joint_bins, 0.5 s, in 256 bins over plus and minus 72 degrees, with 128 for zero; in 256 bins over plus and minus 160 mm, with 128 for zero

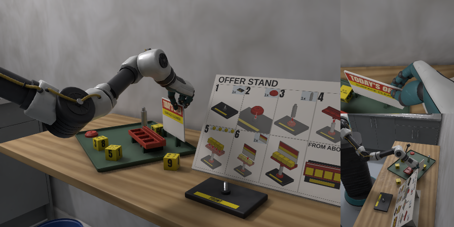R joints 33 43 71 24 -63 54, 578 -602 153, 40 19 -90, 53 -85 6, 0, tips 15 39 124, 24 52 126, 7 53 125, -10 43 56, -22 42 51. Torso joints 389. Base. Camera -568 -800 424, 95 19 -25, 18 -98 -4

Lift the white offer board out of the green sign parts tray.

127 128 128 128 129 128 0 128 128 128 128 128 128 128 128 128 128 128 128 128 128 128 128 128 128 128
